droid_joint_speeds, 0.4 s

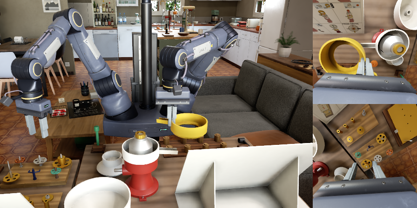R joints 11 19 -14 87 -15 66 12, 443 -421 202, 0 0 -100, -50 -86 0, 46. L joints -5 42 38 79 -40 83 43, 488 36 237, 0 0 -100, -11 -99 0, 2. Torso joints 467. Base. Camera 1280 -121 614, -93 12 -36, 13 99 0

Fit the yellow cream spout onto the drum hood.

[0.00, 0.00, 0.00, 0.00, 0.00, 0.00, 0.00, 0.58, -0.35, 0.20, 0.10, -0.36, -0.05, 0.27, -0.47, 1.00, 0.000, 0.000, 0.000, 0.000]
